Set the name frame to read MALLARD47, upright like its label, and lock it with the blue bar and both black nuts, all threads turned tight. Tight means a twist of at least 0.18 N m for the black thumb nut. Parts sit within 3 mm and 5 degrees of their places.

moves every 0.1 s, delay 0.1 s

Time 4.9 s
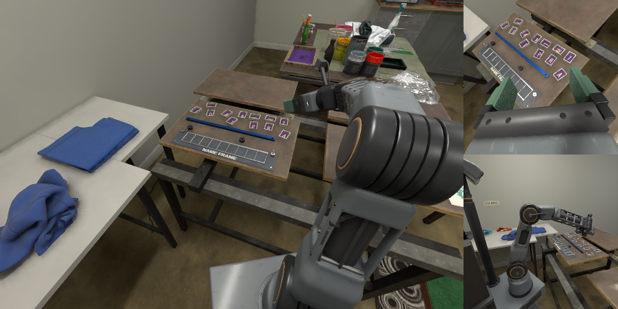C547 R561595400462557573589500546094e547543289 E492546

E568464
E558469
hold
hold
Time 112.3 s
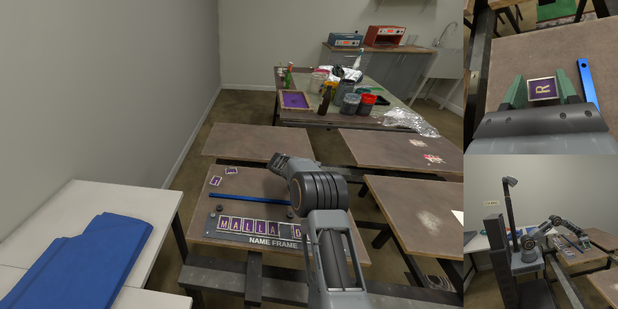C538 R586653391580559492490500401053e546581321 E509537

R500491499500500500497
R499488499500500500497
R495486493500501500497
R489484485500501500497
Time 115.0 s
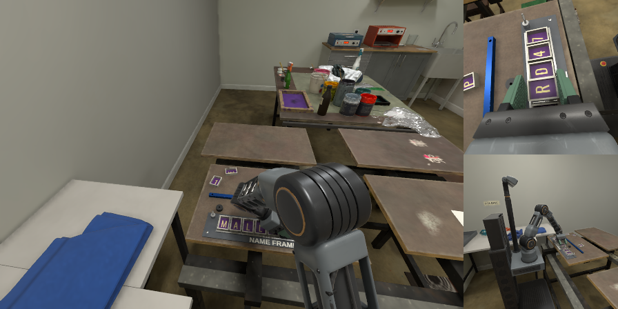C538 R551649345580559489487500401053e530557296 E509537

R500506500
R500505500
R500505500
R500504500
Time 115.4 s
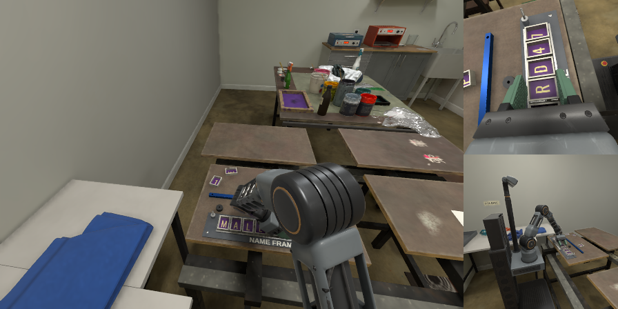C538 R550651345580559489487500401053e529558297 E509537

R500502500
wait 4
R500500500500500500510
R500500500500500500509
hold
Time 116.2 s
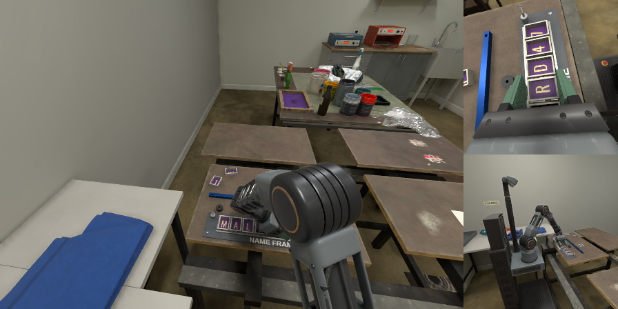C538 R550652345580559489487500401053e529558298 E509537

hold
hold
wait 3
R500498500
R500494500
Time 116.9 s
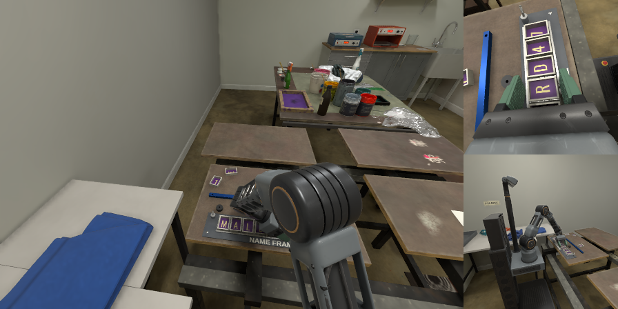C538 R550652345580559489487500401062e529558298 E509537

R500490500
R500488501500500500497
R498487508
R495486516500500501497
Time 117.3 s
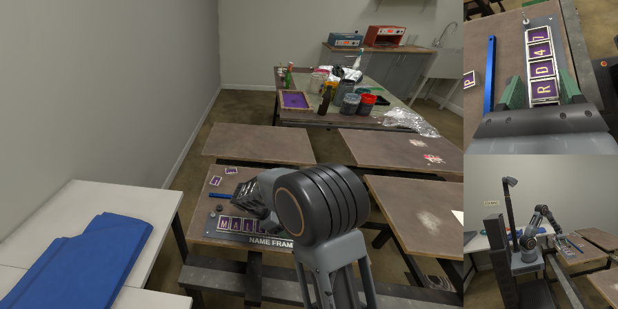C538 R550647346580559489487500401061e530556296 E509537

R490488527500500501497
R487492535500500500497
R486497539500499500500
R487501539501499501497
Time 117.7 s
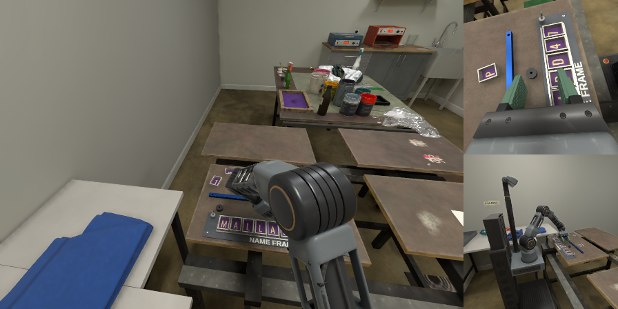C538 R545643360579560489487499401056e528561302 E509537

R487504539
R487507537500500501497
R489509530
R493508521500500500497
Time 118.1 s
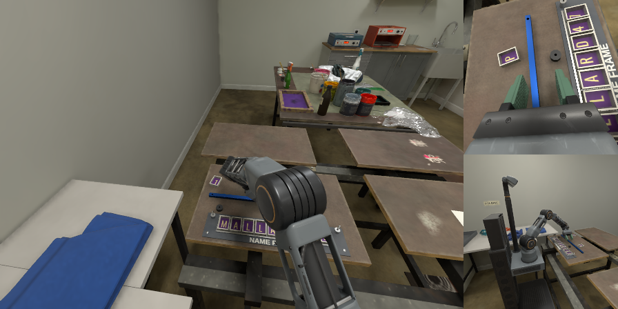C538 R540645375578561489487499401050e525572311 E509537

R496504511
R499501504501499500497
hold
R500500500500500500497
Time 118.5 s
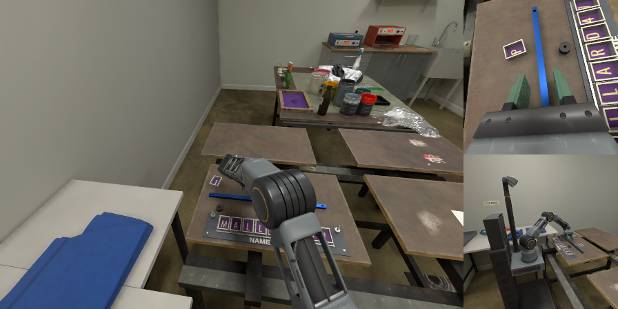C538 R539647378578561490487500401044e524575313 E509537

hold
R500500500500500500497
hold
R500500500500500500497
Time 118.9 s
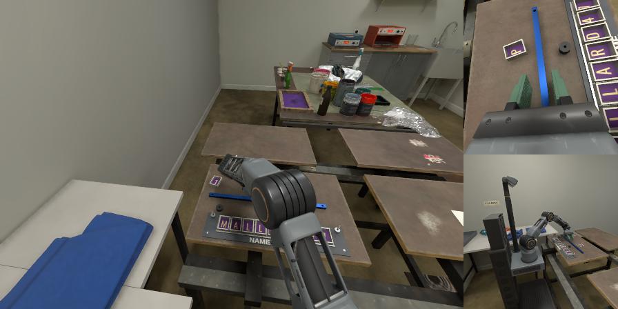C538 R539647378578561490487500401038e524575313 E509537

hold
R500501500500500500497
R499504500
R499509500
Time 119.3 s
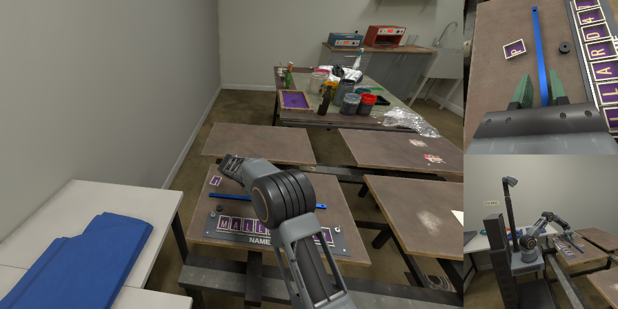C538 R538647378578561490487500401032e524575313 E509537

R499512500501500500500
R499514500
R500513500
R500509500
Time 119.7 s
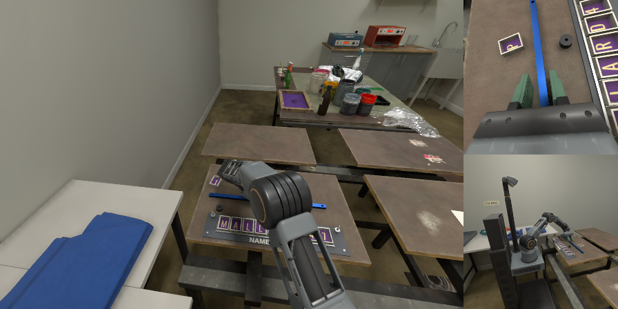C538 R538653378579561490487501401032e523578315 E509537

R500504500
hold
hold
R500500500500500500493
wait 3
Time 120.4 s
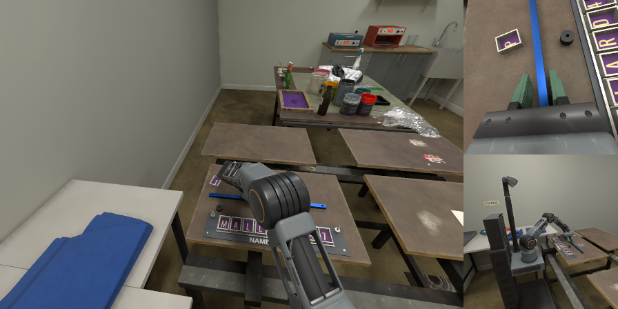C538 R538654378579561490487501401032e523579315 E509537

hold
R501500500500500500493
hold
R500500500500501500493
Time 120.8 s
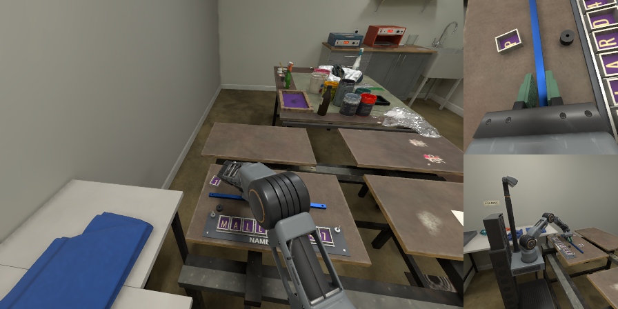C538 R538654378579561490487501401018e523579315 E509537

hold
R500500500500500500494
hold
R500500500500500500494
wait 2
R500495500
